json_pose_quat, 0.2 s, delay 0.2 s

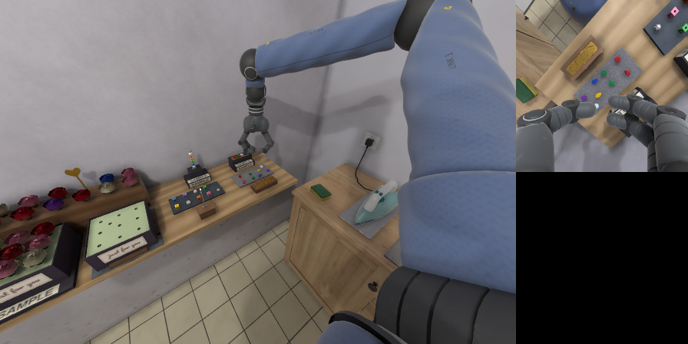R 778 -319 131, 0 1 -100, 62 79 0, 16, tips 0 -20 158, 15 18 160, -15 18 160. Camera 136 -42 531, 74 -33 -59, -41 -91 0
{"arm": {"position": [0.778, -0.319, 0.131], "rotation": [0.001, -0.326, -0.945, -0.003], "gripper": 0.016, "thumb": [0.000, -0.020, 0.158], "index": [0.015, 0.018, 0.160], "middle": [-0.015, 0.018, 0.160]}}

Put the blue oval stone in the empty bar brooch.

{"arm": {"position": [0.777, -0.326, 0.096], "rotation": [-0.002, -0.334, -0.943, -0.003], "gripper": 0.020, "thumb": [0.000, -0.022, 0.159], "index": [0.015, 0.020, 0.160], "middle": [-0.015, 0.020, 0.160]}}
